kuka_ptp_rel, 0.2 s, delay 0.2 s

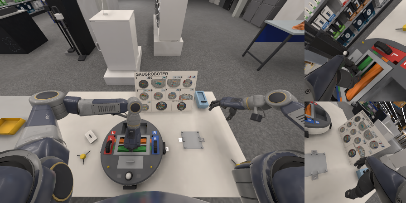R joints 93 85 -98 95 114 -57 -53, 412 -385 167, 0 0 -100, 71 70 1, 82, tips 15 -2 125, 24 95 125, 6 95 125, -10 41 66, -22 39 60. L joints 30 75 -107 103 106 -91 -117, 260 104 95, 0 -4 -100, 99 -17 0, 0, tips 18 -38 124, 24 -53 125, 6 -51 124, -10 -43 56, -22 -42 51. Torso joints 614. Base. Head 0 52. Camera 106 -2 668, 62 0 -79, 0 -100 0

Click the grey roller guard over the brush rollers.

R: PTP_REL {A1 0.24, A2 -0.02, A3 0.03, A4 0.12, A5 0.05, A6 -0.05, A7 -0.14}
L: PTP_REL {A1 0.09, A2 0.57, A3 0.97, A4 0.79, A5 0.67, A6 -0.67, A7 0.77}
